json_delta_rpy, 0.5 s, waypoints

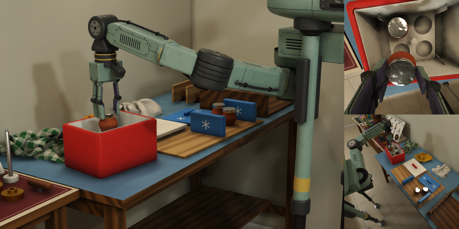R 597 420 183, 0 0 -100, -12 -99 0, 47. Base. Camera -694 1450 596, 68 -69 -25, -71 -70 -2

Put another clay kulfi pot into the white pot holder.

{"arm": {"position": {"x": 0.4, "y": 0.1, "z": -77.2}, "rotation": {"roll": 0.4, "pitch": -0.2, "yaw": 0.0}, "grip": 0.35}, "base": {"forward": -0.2, "left": -0.1, "turn_left": 0.0}}
